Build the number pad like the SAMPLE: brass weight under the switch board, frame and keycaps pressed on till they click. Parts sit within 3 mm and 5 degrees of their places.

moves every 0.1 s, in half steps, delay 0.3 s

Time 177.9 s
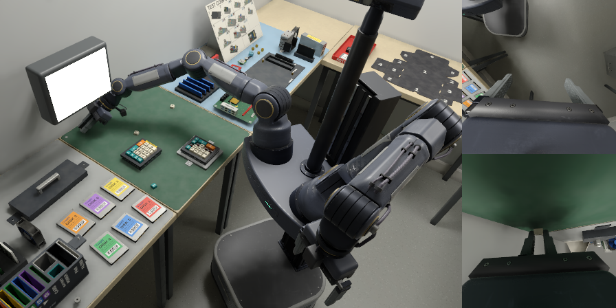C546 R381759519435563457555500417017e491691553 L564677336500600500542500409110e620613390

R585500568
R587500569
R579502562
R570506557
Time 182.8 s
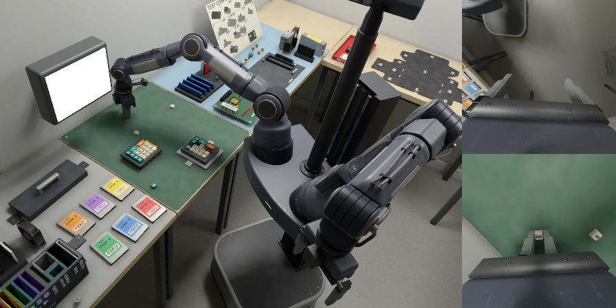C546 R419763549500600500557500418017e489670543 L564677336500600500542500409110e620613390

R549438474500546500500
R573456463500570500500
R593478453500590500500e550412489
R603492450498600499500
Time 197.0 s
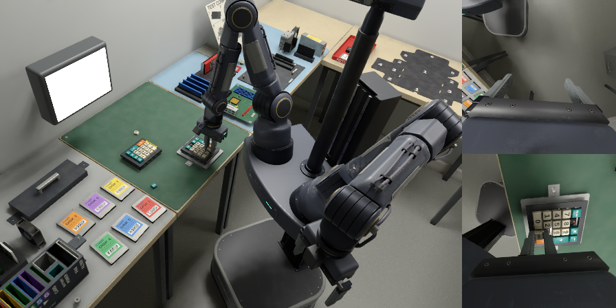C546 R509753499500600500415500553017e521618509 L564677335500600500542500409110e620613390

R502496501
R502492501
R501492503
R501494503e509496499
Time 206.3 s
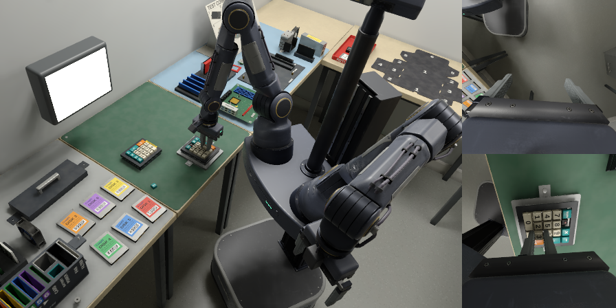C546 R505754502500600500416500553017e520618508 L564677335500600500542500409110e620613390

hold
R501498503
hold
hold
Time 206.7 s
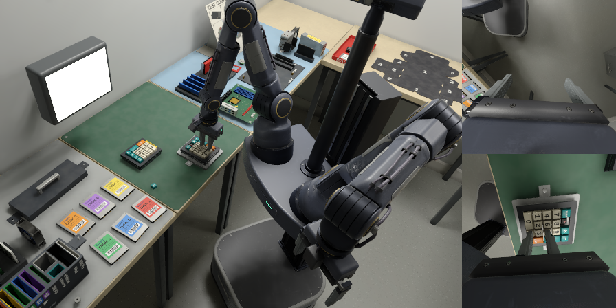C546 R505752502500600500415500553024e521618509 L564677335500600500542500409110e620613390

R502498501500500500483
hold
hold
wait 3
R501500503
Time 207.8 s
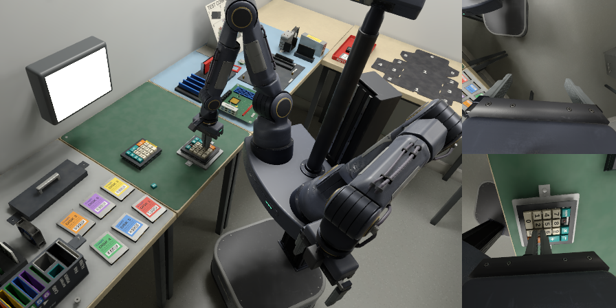C546 R505752502500600500416500553005e522617509 L564677335500600500542500409110e620613390

R502512501
hold
hold
R502496501
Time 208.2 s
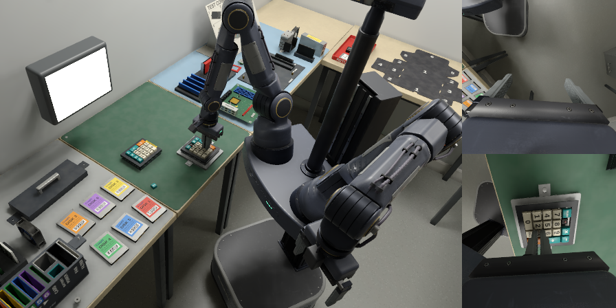C546 R505754502500600500415500553005e519619508 L564677335500600500542500409110e620613390

R500482500500500500525
R494472492500494500500
R483472480500482500500e526490517
R464480461500466500500
R445488444500452500500
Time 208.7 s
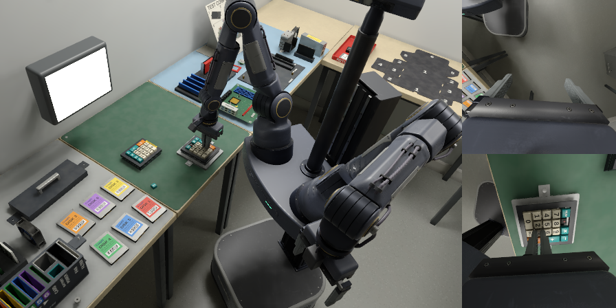C546 R505752502500600500415500553006e521618509 L564677335500600500542500409110e620613390

R431494427500438500500
R422498416500430500500
R419498412500426500500
R417498412498426499500
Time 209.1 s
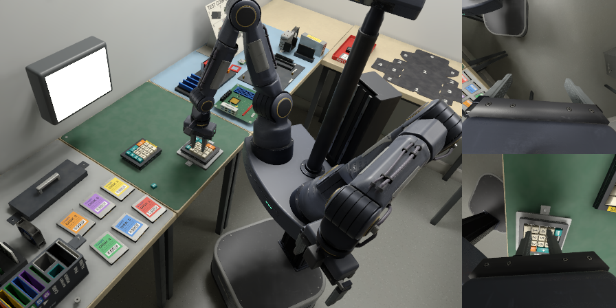C546 R496748493500600501404500528030e523617509 L564677335500600500542500409110e620613390

R419498414497428501500
R421500415497428501500
R428504424500434500500
R436514433500442500500e447548476
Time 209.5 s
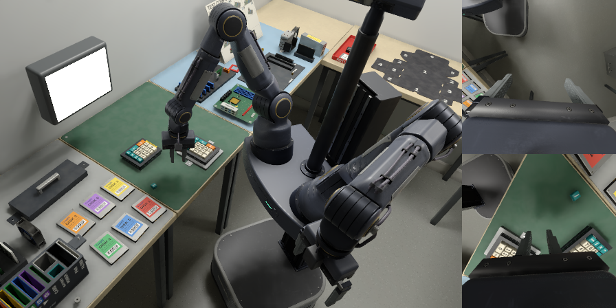C546 R478748474501600500403501475030e512623502 L564677335500600500542500409110e620613390

R456528454499460502500
R473540472499474502500
R489532488499488502500
R497518497
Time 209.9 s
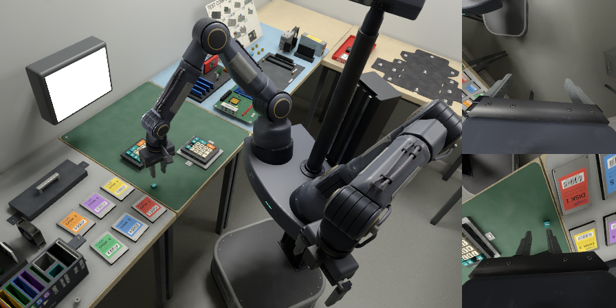C546 R464749460501600501422501438030e501632496 L564677335500600500542500409110e620613390

hold
hold
hold
R502512501
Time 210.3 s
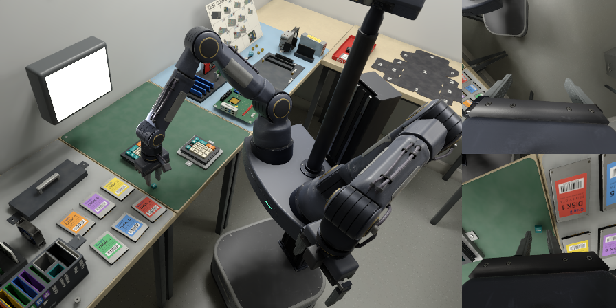C546 R460756456500600500430500429030e496638493 L564677335500600500542500409110e620613390

R502524501498502499500
R502530501
R501526503
R501516503
R501508503500500500483
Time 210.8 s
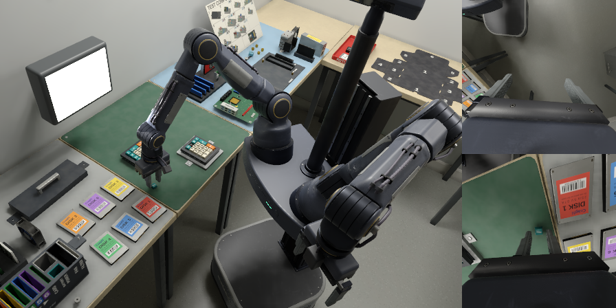C546 R461758456500600500429500429030e495639492 L564677335500600500542500409110e620613390

hold
R502500501
R502500501
hold
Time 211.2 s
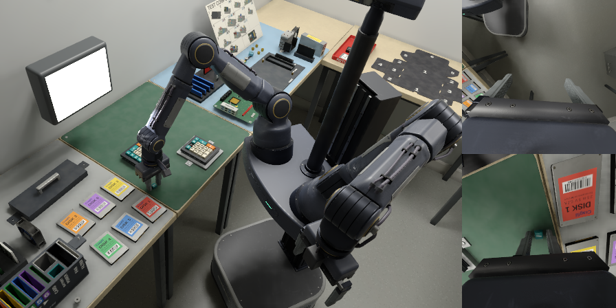C546 R461763456500600500429500430030e493642491 L564677335500600500542500409110e620613390

hold
R501496503
R501486503500500500495
R503472503500502500500
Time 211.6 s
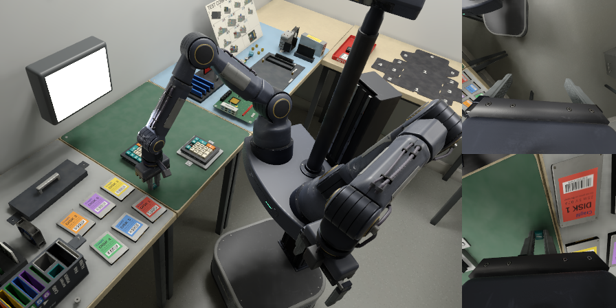C546 R461763456500600500429500430017e493642491 L564677335500600500542500409110e620613390

R508450513500510500500
R516436528500520500500
R533442555500540500500
R548458579500560500500
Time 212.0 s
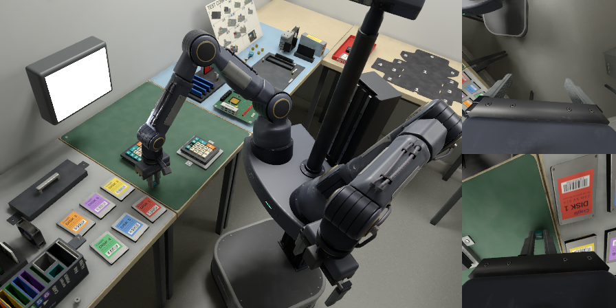C546 R461760456500600500429500430017e494640492 L564677335500600500542500409110e620613390

R559478602501578498500
R564494612501586498500e550462548
R568500619500592500500e549466550
R570500620500590500500
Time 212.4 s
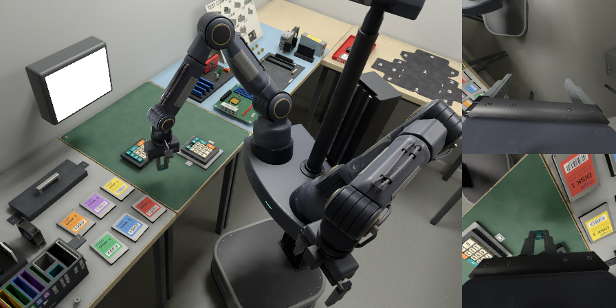C546 R469748469500600499409499459017e504629499 L564677335500600500542500409110e620613390

R563500609501582498500
R552504591501570498500
R538506565502550501500
R524508542502532501500
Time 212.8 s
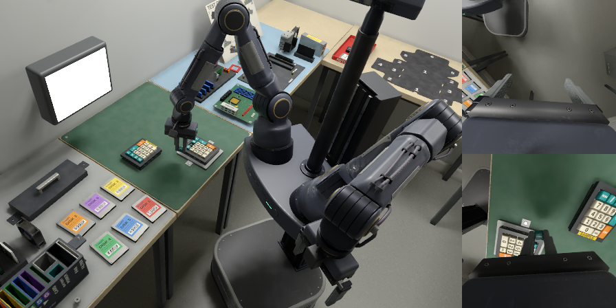C546 R481748491500600499401500515017e515621509 L564677335500600500542500409110e620613390

R513508519
R504508508500504500500
R501506503
hold
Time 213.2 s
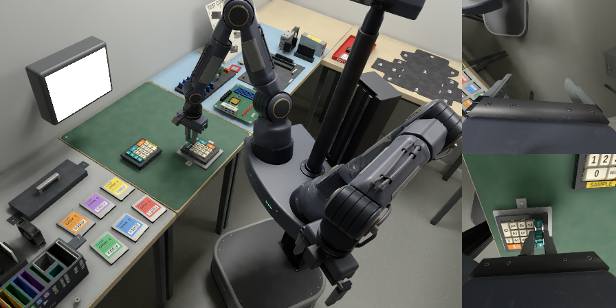C546 R490750505500600500415500552017e520619514 L564677335500600500542500409110e620613390

hold
hold
hold
hold
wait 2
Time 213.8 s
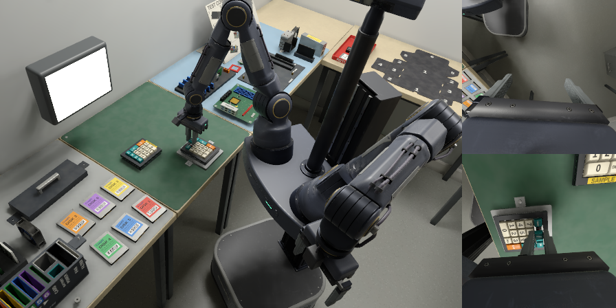C546 R490751506500600500415500553017e519620513 L564677335500600500542500409110e620613390

hold
R503504499
R503510499
R503512499
R502510501
R502506501
R502504501501500498510
hold
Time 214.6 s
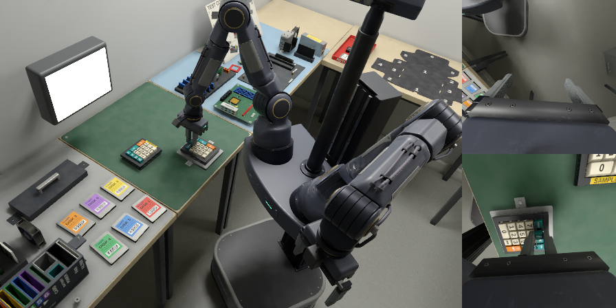C546 R490752505500600500415500553017e517621512 L564677335500600500542500409110e620613390

R501500503500500500507
R501494503
R501490503
R502492501
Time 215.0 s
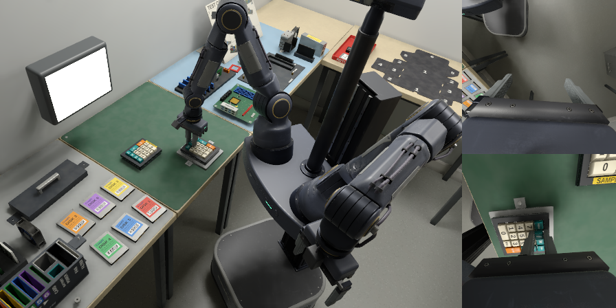C546 R490754505501600500415501553017e515621512 L564677335500600500542500409110e620613390

R502494501
hold
hold
hold
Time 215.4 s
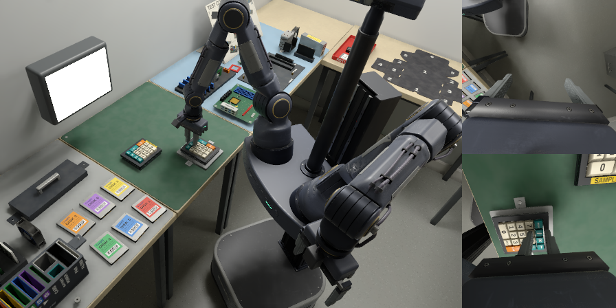C546 R490753506501600500415501553024e517621512 L564677335500600500542500409110e620613390

R502500501500500500483
hold
R502506501
R501512503499500502500
R501514503
R502514501
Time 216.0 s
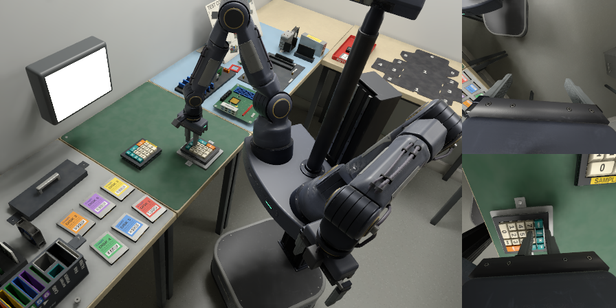C546 R490752505501600500415501553023e517620512 L564677335500600500542500409110e620613390

hold
hold
hold
R502498501
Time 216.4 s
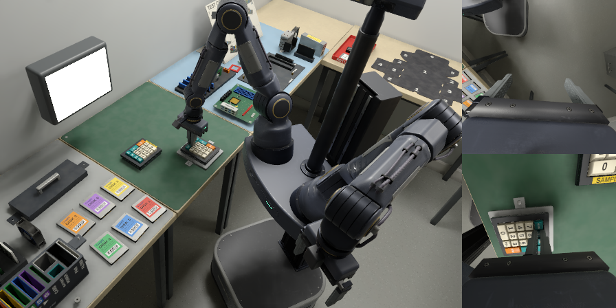C546 R490754505500600500415500553005e515621512 L564677335500600500542500409110e620613390

R502480501500500500540
R501458503500500500540
R502440501500500500540
R502430501500500500540
R502426501500500500540
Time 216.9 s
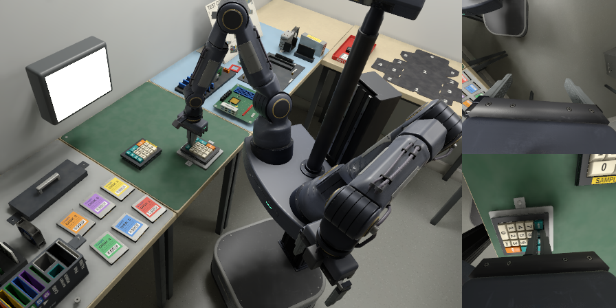C546 R490753505500600500415500553005e517621512 L564677335500600500542500409110e620613390

R501440503500500500540
R501458503500500500540
R502480501500500500540
R500492500500500500540
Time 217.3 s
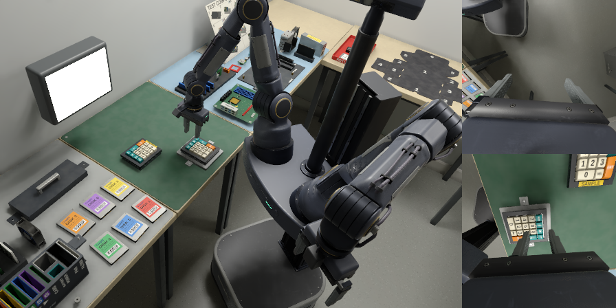C546 R490739505500600500415500553045e532615518 L564677335500600500542500409110e620613390

R500500500500500500537
hold
hold
hold
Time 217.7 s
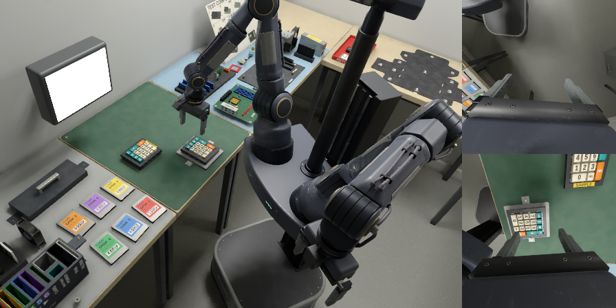C546 R490733506500600500415500553085e537614522 L564677335500600500542500409110e620613390

hold
hold
hold
hold
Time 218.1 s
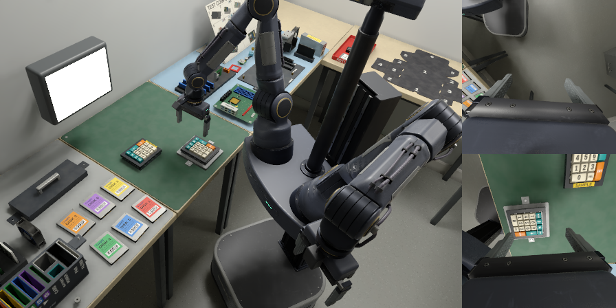C546 R490733505500600500415500553110e537614521 L564677335500600500542500409110e620613390

hold
hold
hold
hold
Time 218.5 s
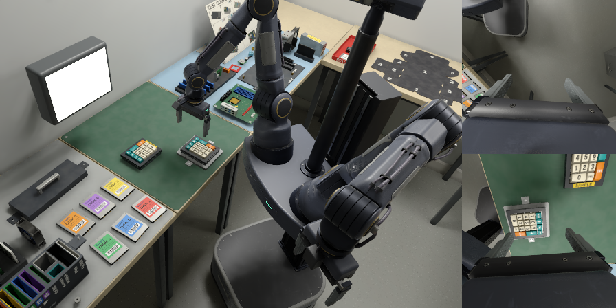C546 R490733505500600500415500553110e537614521 L564677335500600500542500409110e620613390

hold
hold
hold
hold
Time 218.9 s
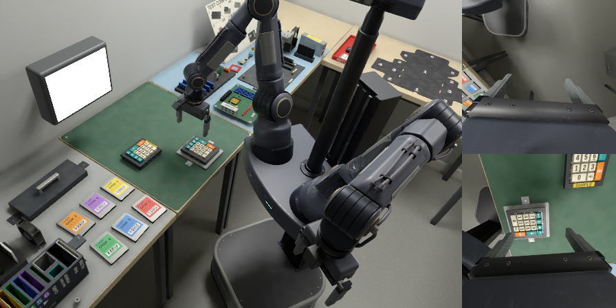C546 R490733505500600500415500553110e537614521 L564677335500600500542500409110e620613390

done
